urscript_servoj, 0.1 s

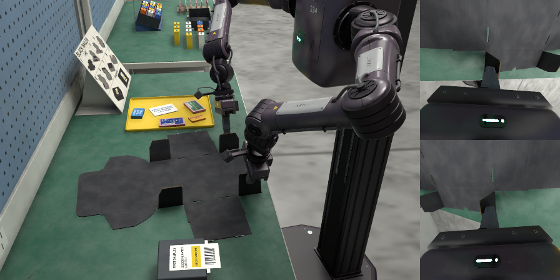R joints 82 58 -118 123 -42 -10 -35, 332 -124 67, 1 38 -93, -1 -93 -38, 0. L joints 77 62 -111 122 -46 -9 -40, 336 142 68, 0 -37 -93, -2 -93 37, 0. Torso joints 794. Base. Camera 674 1089 806, -19 -83 -52, -97 23 -1
servoj([1.4274, 1.0165, -2.0598, 2.1415, -0.7324, -0.1787, -0.6078]) # right
rq_move(255) # right
servoj([1.3356, 1.0809, -1.9366, 2.1234, -0.8082, -0.1572, -0.7002]) # left
rq_move(255) # left
set_torso([0.794])
set_base([0.000, 0.000, 0.0000])

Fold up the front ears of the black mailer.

servoj([1.3805, 0.9426, -2.0421, 2.1135, -0.6905, -0.2055, -0.5818]) # right
servoj([1.2943, 1.0095, -1.9263, 2.0958, -0.7670, -0.1775, -0.6749]) # left
set_base([0.000, 0.000, -0.0001])
